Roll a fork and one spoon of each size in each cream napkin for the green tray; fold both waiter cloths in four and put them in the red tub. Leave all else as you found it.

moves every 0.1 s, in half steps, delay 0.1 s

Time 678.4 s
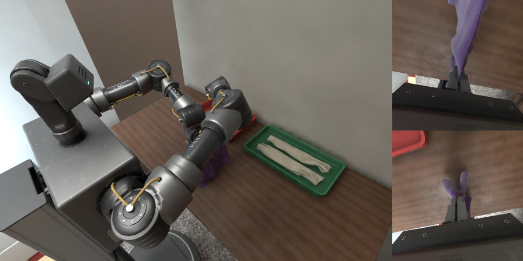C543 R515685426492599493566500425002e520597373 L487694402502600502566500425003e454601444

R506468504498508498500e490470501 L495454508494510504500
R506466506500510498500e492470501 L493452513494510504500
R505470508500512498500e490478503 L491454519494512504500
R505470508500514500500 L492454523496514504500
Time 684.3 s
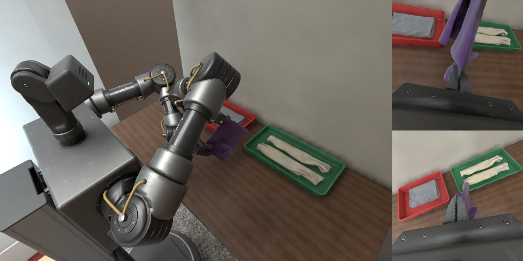C543 R522656432561569538552500415002e508567371 L503687420565564540552500415003e458602437

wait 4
L500500498500500500514
hold
hold
hold
L500500500500500500513
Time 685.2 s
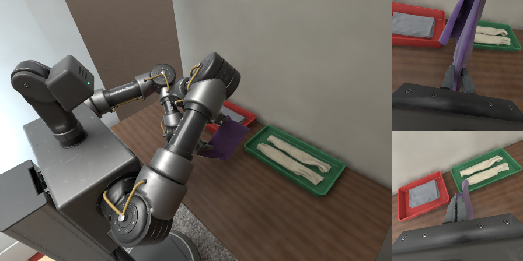C543 R522656432561569538552500415002e508567371 L503687420565564540552500415017e458602437

hold
L500500500500500500513
hold
L500498500500500500513
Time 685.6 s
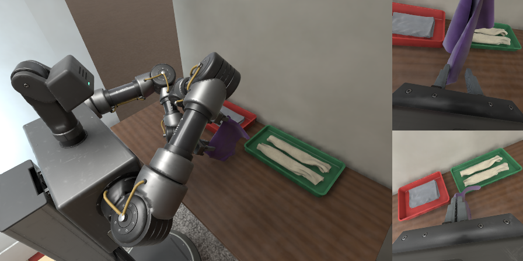C543 R522656432562569538552500415002e508567371 L503687420565564540552500415043e458602437

hold
L500500500500500500513
hold
L498500500500500500506
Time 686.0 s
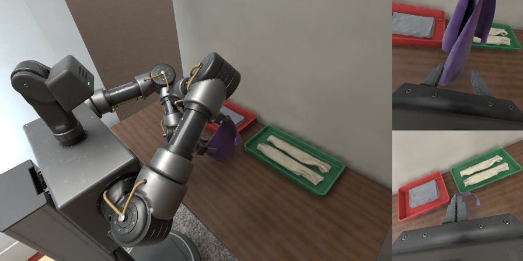C543 R522656432561569538552500415002e508567371 L503687420565564540552500415069e458602437

hold
hold
hold
hold
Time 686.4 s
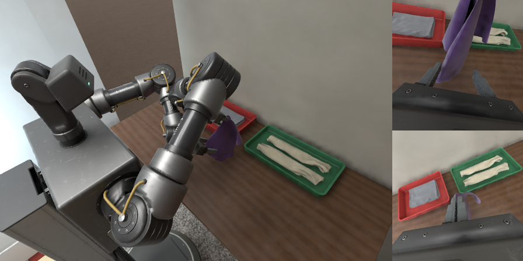C543 R522656432561569538552500415002e508567371 L502687420565564540552500415075e458602437

hold
hold
hold
hold
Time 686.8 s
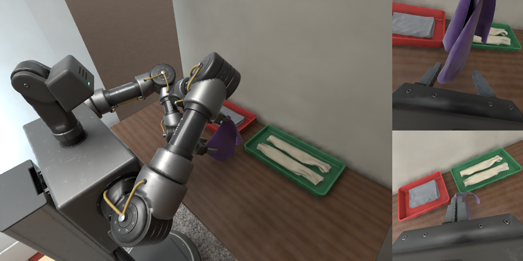C543 R522656432561569538552500415002e508567371 L502687420565564540552500415075e458602437

hold
hold
hold
hold
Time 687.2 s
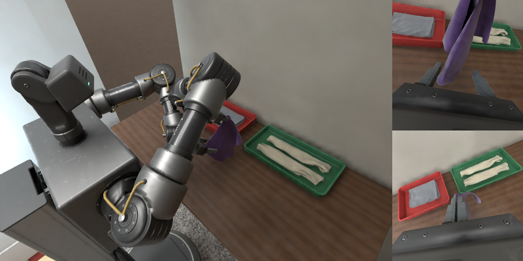C543 R522656432561569538552500415002e508567371 L502687420565564540552500415075e458602437

hold
hold
hold
hold
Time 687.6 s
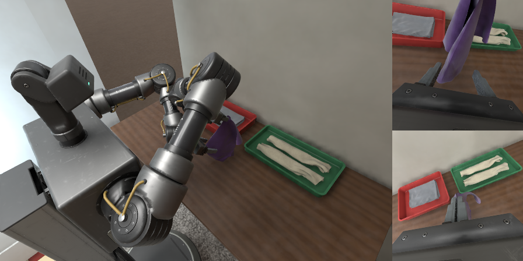C543 R522656432561569538552500415002e508567371 L502687420565564540552500415075e458602437

hold
hold
hold
hold
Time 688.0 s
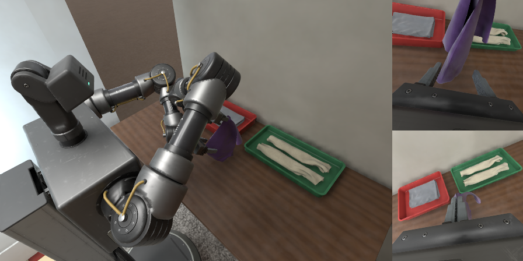C543 R522656432561569538552500415002e508567371 L502687420565564540552500415075e458602437

hold
hold
hold
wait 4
R506496500500502502500 Le502494496
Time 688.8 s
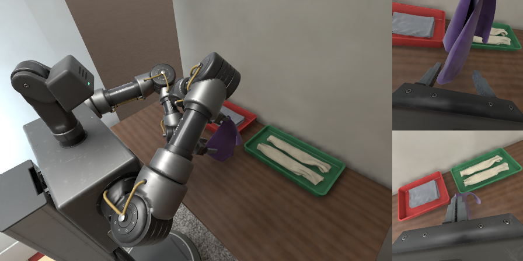C543 R522656432561569538552500415002e508567371 L502687420565564540552500415075e458602437

R512492501498502504500 L500502498e503492492
R524484502496502506500 L498504498e507488485
R532478504493500511500 L496506498e505484486
R534474503493498513500 L492506503e505482486
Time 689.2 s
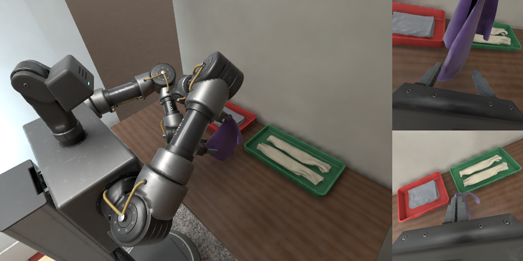C543 R525654433560571536551500414002e510567370 L502688420565564540552500415075e459601436

R532476502493498513500 L484506505498498502503e502486494
R522482494493494511500 L471506516494496506500e493482511
R511486489493490511500 L460502527493492511504e484472525
R503490486493488511500 L449498540491490513500e473466542
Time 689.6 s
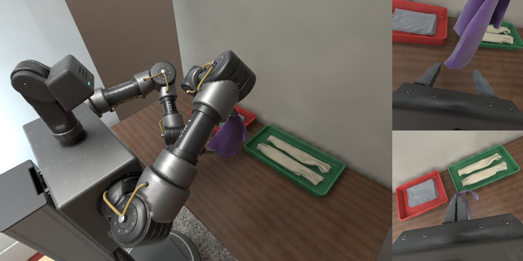C543 R531650432553578534554500416002e515564364 L499689422563567540553499415079e459598435

R499494482493486511500 L443498540489490515500e466470553
R497496480493486511500 L443498542489490515500
R495496482493484511500 L445498542489490517500
R493496482493484509500 L455494541487488517500
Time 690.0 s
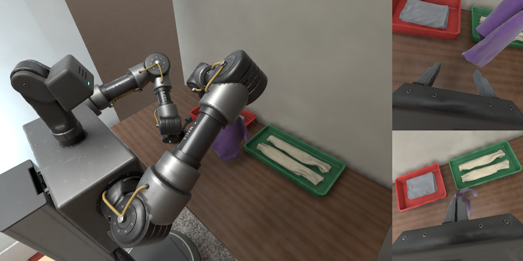C543 R530649429545582535561500421002e521562358 L489689430555574539559499419079e454593443

R493496484493482509500 L465492539483484517503
R491496487491482509500 L480490534477482518500
R491498489490480507500 L490490529475480520500
R489498489490480507500 L500486528473478520500
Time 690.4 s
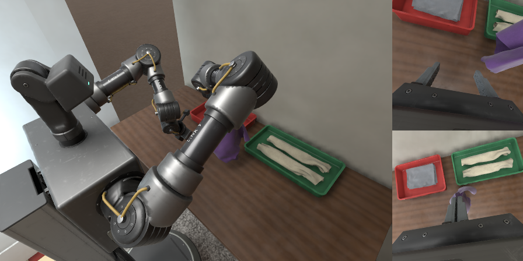C543 R529648426536587535570500428002e525561353 L483687437542584535567497426082e444589455

R489498489492478507500 L500486526473478520500
R489496489492480507500 L500486526473478520500
R489498489492480507500 L500486526473480520500
R487498489490480507500 L502486526473478520503
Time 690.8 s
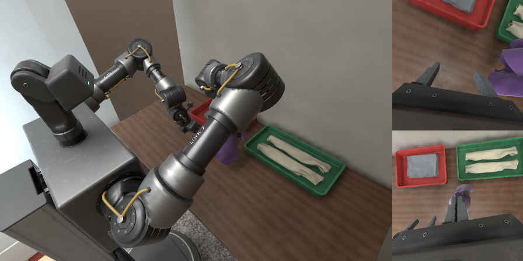C543 R527648425528590534579499438002e527560349 L483685442526594524577495437082e434586463

R489498489490478507500 L500486528473478520500
R489498491490478507500 L500486526473478520500e483494511
R489498491490480507500 L502486528473478520500e487496509
R489496489490480507500 L502486526473478520500e494502504
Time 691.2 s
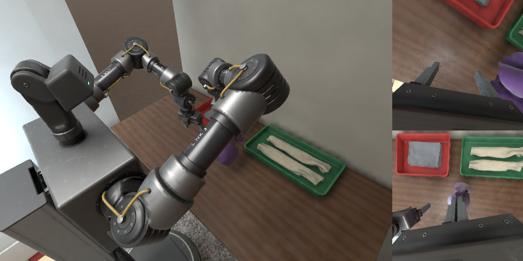C543 R525648423520593532586499450002e529560346 L483682447511599510586496449085e430585467

R489496489492480507500 L502488524473478518500e496506504
R489498489490480505500 L503488520471480516500
R487500491490480505500 L509488515471480512500
R485500491488478503500 L517490507469480508500
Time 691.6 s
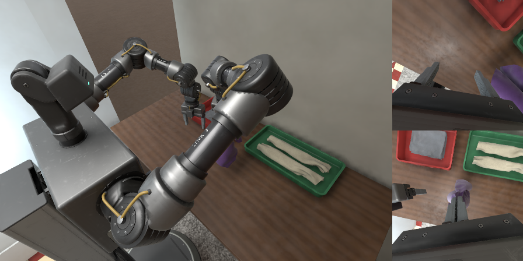C543 R523647421513595529591500460002e530559345 L483680451500600495592498460085e429585468

R485500491490478503500 L520492502466480505503
R485498491490478501500 L524492498466480505500
R487498493490478501500 L524492496466480503500
R485500493488478501500e483488511 L526492494466480503500
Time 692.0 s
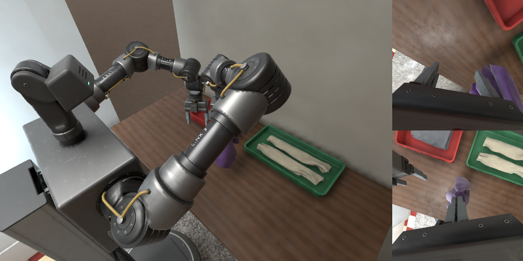C543 R520647419508597524597499475002e529559345 L487678451497596471597495475088e429590468

R487500491488478501500 L524492494466480503500
R485500491488480501500 L524492496466480503500
R487498491488480501500 L524494496466480503500
R487500491488480501500 L526494496466480501500
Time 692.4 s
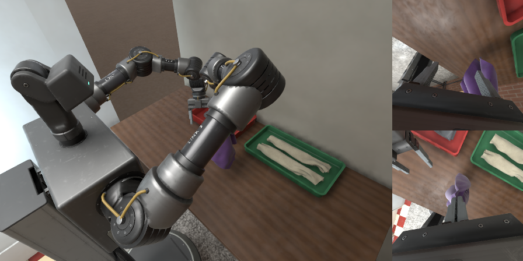C543 R518647418505598518599498487002e526557347 L491677451500588453599493487088e431595468

R487500491488478501500 L526492496466480501500
R485500491488478501500 L524492494464480503500
R485498491490478501500 L524492496466482503503
R485498491490478501500 L524494494466482503500
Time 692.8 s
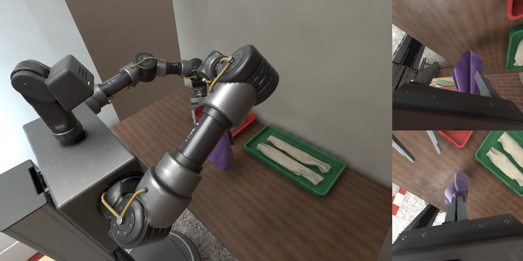C543 R515647416502599510600498502002e524556350 L497675450507574433600494504088e435601466

R487500491490478501500 L526492496466480503500
R487500493488480501500 L524494494466480503500
R487500493490482501500 L522494498468482502500
R490498495492486501500 L516494497476486502500
